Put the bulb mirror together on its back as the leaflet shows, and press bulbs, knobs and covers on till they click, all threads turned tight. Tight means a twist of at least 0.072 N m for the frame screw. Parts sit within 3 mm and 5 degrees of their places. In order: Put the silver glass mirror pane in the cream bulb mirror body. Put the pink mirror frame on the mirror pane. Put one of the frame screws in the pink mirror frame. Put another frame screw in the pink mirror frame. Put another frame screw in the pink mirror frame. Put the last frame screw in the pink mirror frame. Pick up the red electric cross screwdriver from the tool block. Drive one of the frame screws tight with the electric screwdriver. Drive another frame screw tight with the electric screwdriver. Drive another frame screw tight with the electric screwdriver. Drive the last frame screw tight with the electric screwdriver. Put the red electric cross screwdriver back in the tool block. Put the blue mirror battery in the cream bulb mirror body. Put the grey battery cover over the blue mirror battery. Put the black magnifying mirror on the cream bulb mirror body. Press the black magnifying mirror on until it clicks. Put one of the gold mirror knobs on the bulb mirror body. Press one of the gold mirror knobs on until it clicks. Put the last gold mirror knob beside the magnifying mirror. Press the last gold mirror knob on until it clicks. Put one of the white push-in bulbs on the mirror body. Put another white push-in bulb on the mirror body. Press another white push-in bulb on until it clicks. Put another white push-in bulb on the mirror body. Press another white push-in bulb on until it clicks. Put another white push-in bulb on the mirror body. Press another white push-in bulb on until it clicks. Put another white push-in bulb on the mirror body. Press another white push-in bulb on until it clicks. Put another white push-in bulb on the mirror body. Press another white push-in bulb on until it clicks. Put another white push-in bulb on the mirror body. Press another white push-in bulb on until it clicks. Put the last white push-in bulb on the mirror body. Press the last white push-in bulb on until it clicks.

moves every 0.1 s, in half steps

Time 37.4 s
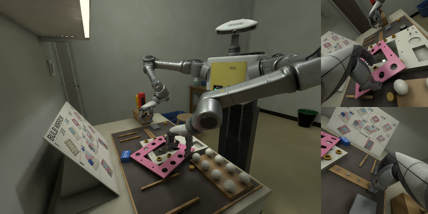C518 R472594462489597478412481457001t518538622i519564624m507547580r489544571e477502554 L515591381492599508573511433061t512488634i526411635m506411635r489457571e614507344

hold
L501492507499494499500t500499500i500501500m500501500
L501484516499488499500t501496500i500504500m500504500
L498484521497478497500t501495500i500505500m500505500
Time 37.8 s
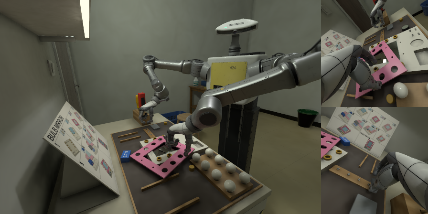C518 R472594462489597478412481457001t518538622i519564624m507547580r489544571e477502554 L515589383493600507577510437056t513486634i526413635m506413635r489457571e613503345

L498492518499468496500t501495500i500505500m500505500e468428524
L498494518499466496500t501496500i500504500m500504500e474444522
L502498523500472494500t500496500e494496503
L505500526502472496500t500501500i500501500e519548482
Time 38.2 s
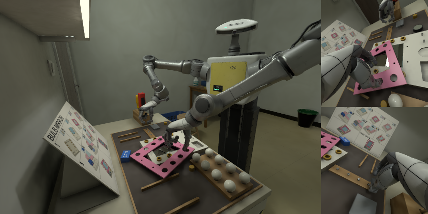C518 R472594462489597478412481457001t518538622i519564624m507547580r489544571e477502554 L514589387496600504589505455047t513481634i526418635m506418635r489457571e609493348

L502500520502466496500t500499500i500501500m500501500
L501498518500462497500
L498498521500462497500
L498498521499462496500
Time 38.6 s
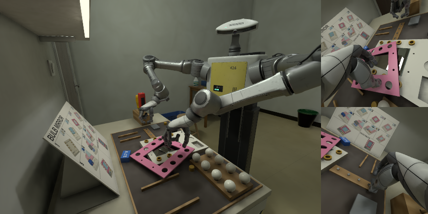C518 R472593462489597478412481457001t518538622i519564624m507547580r489544571e477502554 L514589391498600504598502480046t514480634i526418635m506418635r489457571e613506345

L499498523500464494500
L499498523500464494500
L498500521499464496500
L498498521499462496500
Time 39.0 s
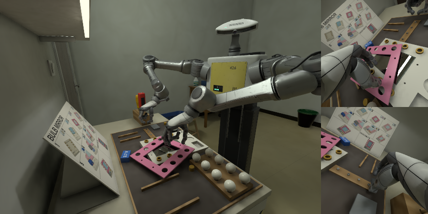C518 R472593462489597478412481457001t518538622i519564624m507547580r489544571e477502554 L513588395501600504600499507046t514480634i526418635m506418635r489457571e609513345

L499498523500464494500e464512514
L499500523499464493500e458504514
L499500520497464494500e457504518
L498498521497464494500e454506521
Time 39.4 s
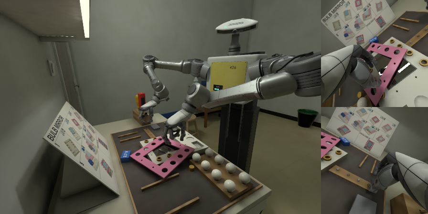C518 R472594462489597478412481457001t518538622i519564624m507547580r489544571e476501553 L513589399504600504594495533046t514480634i526418635m506418635r489457571e602514348

L501504521499464493500e454508524
L498500521499462493500e451504524
L501502521499462493500e452504525
L499502520499464493500e452504525
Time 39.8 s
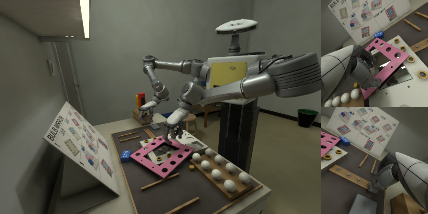C518 R472594462489597478412481457001t518538622i519564624m507547580r489544571e477502554 L512589404508600506582490557046t514480634i526418635m506418635r489457571e593515353

L499504520499464493500e452504528
L499508517499468496500e459506527
L501512513499478496500
L503510509499488499500
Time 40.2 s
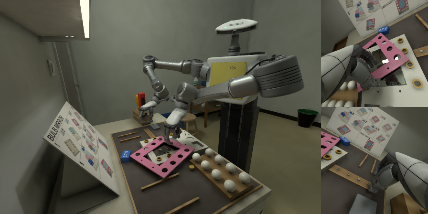C518 R472594462489597478412481457001t518538622i519564624m507547580r489544571e477502553 L512591407510599507569488571046t514480634i526418635m506418635r489457571e585517358

L501506504500494500500
hold
L503498500
hold
L503502500
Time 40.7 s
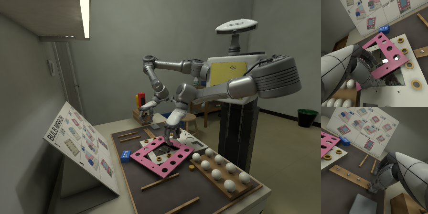C518 R472594462489597478412481457001t518538622i519564624m507547580r489544571e477502553 L512592407510599507567488573046t514480634i526418635m506418635r489457571e584517359

L503512497
L503520497
L504524499
L503520500
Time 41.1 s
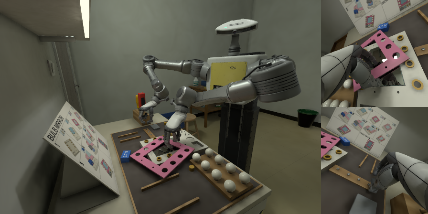C518 R472594462489597478412481457001t518538622i519564624m507547580r489544571e477502553 L512596407510599507567488573046t514480634i526418635m506418635r489457571e584520359

L503510500
L503502500
hold
Lt500498500i500503500m500503500
Lt501494500i500506500m500507500
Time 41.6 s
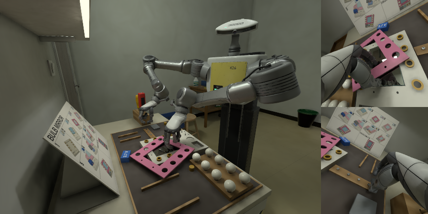C518 R472594462489597478412481457001t518538622i519564624m507547580r489544571e477502553 L512597407509599507567488573045t514480634i526419635m506419635r489457571e584521359

Lt501491500i500510500m500510500
Lt502490500i500506500m500505500
Lt501497500i500505500m500505500
Lt500495499m500503499
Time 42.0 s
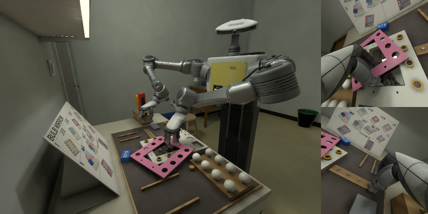C518 R472594462489597478412481457001t518538622i519564624m507547580r489544571e477502553 L512597407509599507567488573031t515474634i526426636m506426636r489457571e584521359

L503500500499500499500t502479494i499511497m500512496r500499497
Lt504465486i498518494m499518492r500500497
L503498500500500500500t504463485i497519494m499519492r500500497
L506492500498500504500t504463486i497519494m499519492r500500497
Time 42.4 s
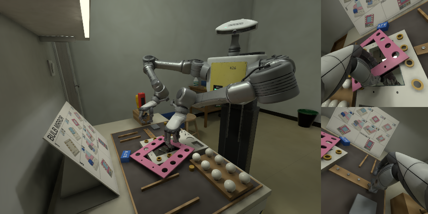C518 R472594462489597478412481457001t518538622i519564624m507547580r489544571e477502553 L512597407510599507567489573028t515472634i526428635m506428635r489457568e584521359

L507484502498500507500t504464486r500500497
L507478502497500508500t503467488i498518495m500518493r500500497
L508476503t502471490i498516495m500516494r500499497
L508478503498500504500t502474492i498515496m500515494r500499497
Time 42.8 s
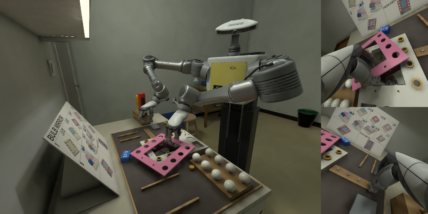C518 R472593462489597478412481457001t518538622i519564624m507547580r489544571e477502554 L513593407505600505568493573028t515472634i526427636m507427636r489456564e585520358

L508482503t501477493i498513496m499513495r500499497
L506490500499500501500t501480494i499512496r500499497
Lt501481495i499511497m500512496
Lt501481495r500499499
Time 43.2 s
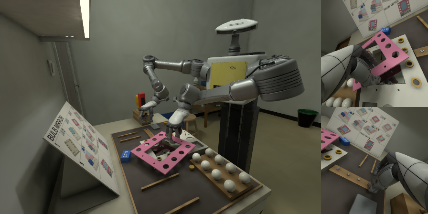C518 R472594462489597478412481457001t518538622i519564624m507547580r489544571e477502554 L513592407505600505568493573028t515472634i526428635m507427636r489455561e586519358

L503496500499500501500t501477494i498512497m500513495r500499499
Lt502476493i498513496m499514494
L503498500t502476493
L504498502499502501500t502476493
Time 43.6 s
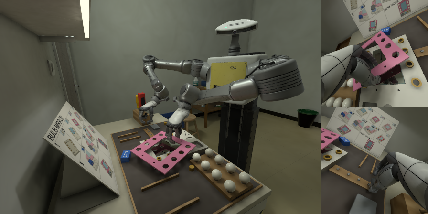C518 R472594462489597478412481457001t518538622i519564624m507547580r489544571e477502554 L513592407504600504568494573028t515472634i526428635m507428636r489454560e586519358

L508496506499508501500t502476493
L512494510499514501500t502476492
L515494513497518503500t502476492e504490496
L516494515496522501500t502476492
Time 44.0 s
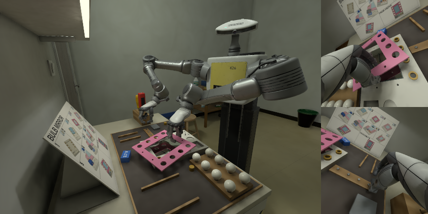C518 R472594462489597478412481457001t518538622i519564624m507547580r489544571e477502554 L515591410504600502575496566028t515472634i526428635m507428636r489454560e587518357

L519496518496524501500t502475492i498514496m499515494
L519498518497524500500t502473492
L519500518499522501500t502473492
L519500518497522503500t502473492
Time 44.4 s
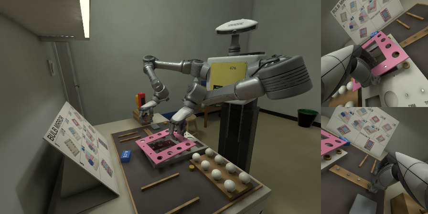C518 R472594462489597478412481457001t518538622i519564624m507547580r489544571e477502554 L518591413504600499585497552028t515472634i526428635m507427636r489454560e588517356

L519502518497522503500t502474492
L518506516497518500500t502475493
L515510513t502476493i498513496
L511510509t502476493m499514494
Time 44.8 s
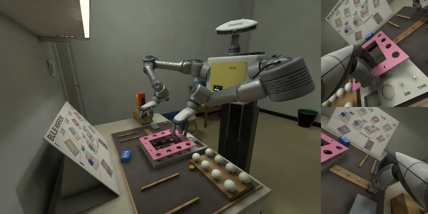C518 R472594462489597478412481457001t518538622i519564624m507547580r489544571e477502554 L521593416504600497590498543028t515472634i526428635m507428636r489454560e589518355

Lt502476493
Lt502476493
Lt502476493m500514494
Lt502476493
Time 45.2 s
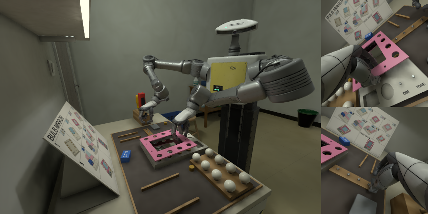C518 R472594462489597478412481457001t518538622i519564624m507547580r489544571e477502554 L522594416504600498590498544028t515472634i526428635m506428636r489454560e589519356

L503498500500500503500t501476493
Lt501476493
L503500500501502501500t501476493
L501502499504504502500t501476493
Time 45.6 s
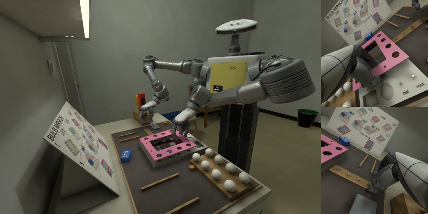C518 R472594462489597478412481457001t518538622i519564624m507547580r489544571e477502554 L522594417503600498590498543028t515472634i526428635m507428636r489454560e590520355

Lt501476493
L503500500t501476493
Lt501476493
Lt501476493
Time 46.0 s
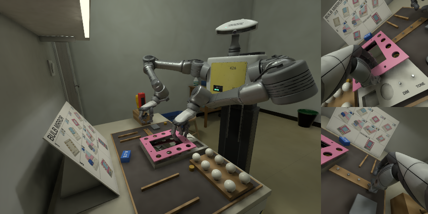C518 R472594462489597478412481457001t518538622i519564624m507547580r489544571e477502554 L522595417503600500591498542028t515472634i526428635m507428636r489454560e591520355

Lt501476493
Lt501476493
L503498500499498501500t501476493
Lt501476493
Lt501476493
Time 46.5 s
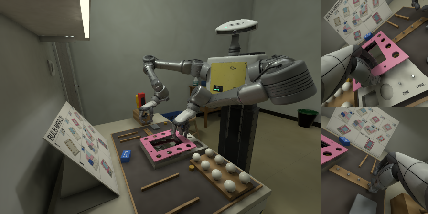C518 R472594462489597478412481457001t518538622i519564624m507547580r489544571e477502554 L522594417503600499590498543028t515472634i526428635m507428636r489454560e590521355

Lt501476493
Lt501476493
Lt501476493
Lt501476493
L503496500t501476493
Lt501476493
Lt501476493
Lt501476493
Lt501476493
Lt501476493
Lt501476493
L503500500t501476493
L503506500t501476493
L503514500t501476493e499508501
L503514500t501476493e497508503
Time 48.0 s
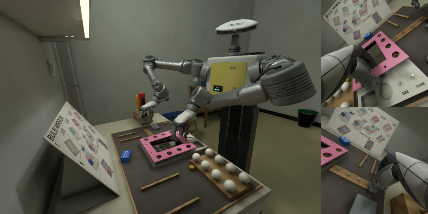C518 R472594462489597478412481457001t518538622i519564624m507547580r489544571e477502554 L522596417503600499590498543028t515472634i526428635m507428636r489454560e590521355

L503506500t501476493
L503500500t501476493
Lt501476493
Lt501476493
R503498500 Lt501476493
L503498500t501477493
L503500500500500500500t500487497i499507498m499508497
Lt500499500i500501500m500501500
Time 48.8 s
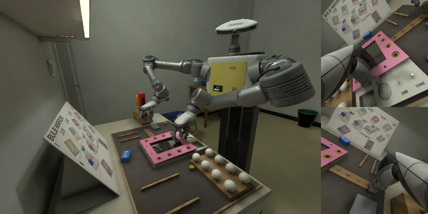C518 R472594462489597478412481457001t518538622i519564624m507547580r489544571e477502554 L522598417503600499590498543028t515472634i526428635m507428636r489454560e590522355

Lt500501500i500499500m500499500
hold
Lt500500499i500499500m500499500
Li500499500m500499500
Lt499503500i500495500m500495500
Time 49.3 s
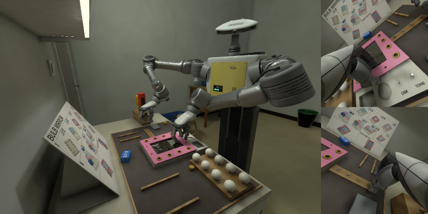C518 R472594462489597478412481457001t518538622i519564624m507547580r489544571e477502553 L522598417503600499590498543032t515475633i526426636m507426636r489454560e590522355

Lt499505501i500493500m500493500r500502505
Lt499504501i500495500
Lt500501500i500497500m500497499r500501507
L501490499r500501506
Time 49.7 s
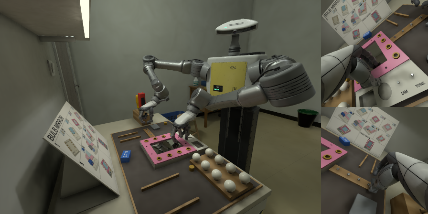C518 R472594462489597478412481457001t518538622i519564624m507547580r489544571e477502553 L522598417503600499590498543042t514479634i526420635m507420636r489456564e590522355

L501472499r500501506
L503456500m500501500
L504450502i500501500
L503458500e501464499
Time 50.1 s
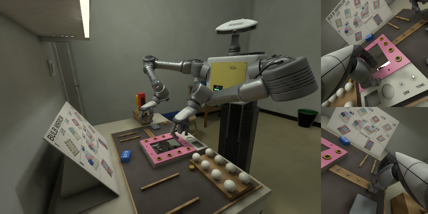C518 R472594462489597478412481457001t518538622i519564624m507547580r489544571e477502553 L522590417503600499590498543042t514478634i526420635m507420635r489457571e590517355

L503476500
hold
hold
hold
Lt500501500i500499500
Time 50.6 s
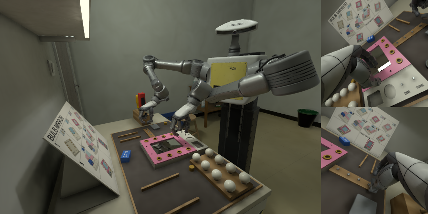C518 R472594462489597478412481457001t518538622i519564624m507547580r489544571e477502554 L522588417503600499590498543041t514478634i526420635m507420635r489457571e590514355

Lt499507502i499491502m499510495
Lt497518502i495480502m499526478
Lt496526500i495473500m499529461
Lt496524498i494477497m500520456
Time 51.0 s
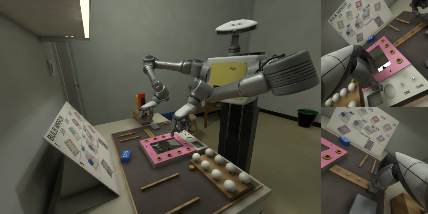C518 R472594462489597478412481457001t518538622i519564624m507547580r489544571e477502554 L522588417503600499590498543060t510499635i521396637m505449604r489457571e590514355

Lt498516497i495487497m501507469
Lt499507498i496495498m501502485
Lm501501494
hold
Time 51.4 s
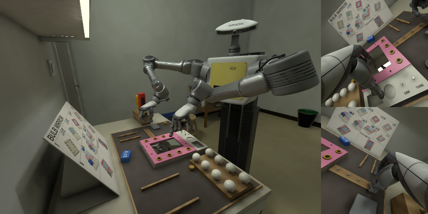C518 R472594462489597478412481457001t518538622i519564624m507547580r489544571e477502554 L522588417503600499590498543073t509510633i517389635m507453582r489457571e590514355

R503500500500504500500 L500494492t501495501i500503501
R504502502500510500500 L495486474t501492501i499507501
R504504502500518500500 L490484457501508501500t502489501i500510501
R504506502501528501500 L486488442503520506500t502489500i500511500
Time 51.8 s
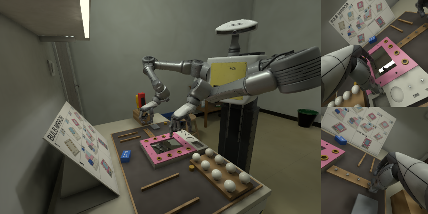C518 R472594462488597479408481465001t518538622i519564624m507547580r489544571e476503552 L520586411502600499592498539058t510500634i516398636m507453580r489457571e594512353

R506506500501534501500 L485494434501530510500t502490500i500509500
R506506500501538501500 L485496432501534513500t502490500i500509500e572498468
R506506500500538500500 L485498432502536511500t502490500i500510500e570492470
R504508502500538500500 L484498430502536511500t502490500i500509499
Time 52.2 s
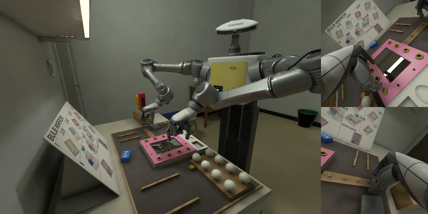C518 R472596463483597483402481491001t518538622i519564624m507547580r489544571e473508542 L516585397495600501599504516039t512488634i516411636m507453580r489457571e608511346

R503506500501536501500 L482498431502536511500t502490500i500509499
R504510499501536501500 L484502433502536511500t500497500i500503500
R503506497501536501500 L482500431502534511500t501485498i501515498m500500497r500500498
R503506500501538501500 L484500430502534511500t500502500i500502500m499500500r500500501
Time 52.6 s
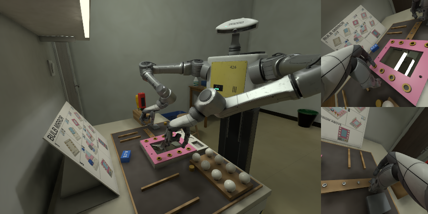C518 R472598463478597488403480516001t518538622i519564624m507547580r489544571e471513532 L511586383489599504599511491022t514476634i517423635m507453579r489457570e617509343

R503506500500538500500 L482498431502536511500t500501500r500500501
R503508500500538500500e499522452 L482498434502536511500t499504501i499495501m500500502r500500501
R503506500501536499500e500508448 L481504436502534511500
R501506499503536500500e502500443 L481508433502532511500t500499500e457446527
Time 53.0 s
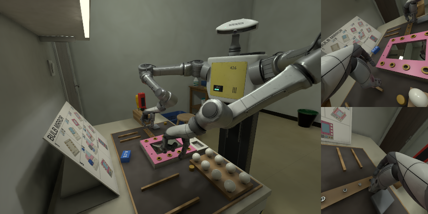C518 R472599463476597494411481541001t518538622i519564624m507547580r489544571e471517523 L507586369482598509592520467027t514480634i516419635m507453580r489457571e614497346

R500504500501532501500e503498451 L482514434500532511500e414452545
R501504499501526501500e503498462 L492536445501536507500e414494537
R501504501500516500500 L487538460501530510500e444540517
L499548482501518504500e479568495
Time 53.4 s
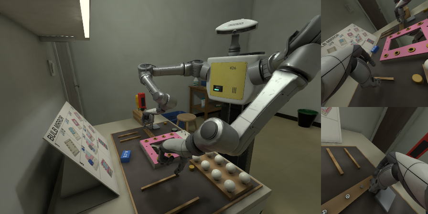C518 R472601463475597498419480555001t518538622i519564624m507547580r489544571e472517515 L504593358479597514581526447027t514479634i516419635m507453580r489457571e601495351

L503538494e493554493
L503516500500502500500e494530497
L503502503e493512501
R501500501
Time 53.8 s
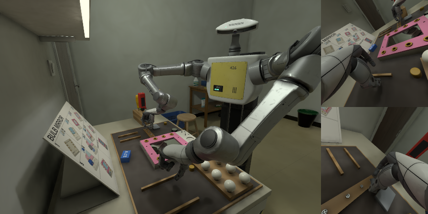C518 R472601463475597498419480555001t518538622i519564624m507547580r489544571e472517515 L504597358479597515580526446027t514479634i516419635m507453580r489457571e601501350

hold
hold
R499508499e500494486
R497516497e502496482
